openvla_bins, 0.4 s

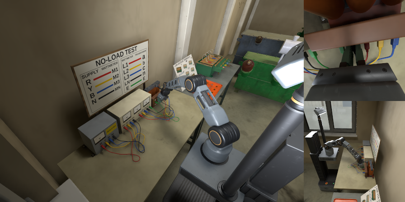R 73 -6 1314, -31 58 75, 62 -48 62, 11. Base. Camera 872, 2 -78 -62

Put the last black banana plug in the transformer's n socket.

129 128 128 128 128 127 62 128 128 128
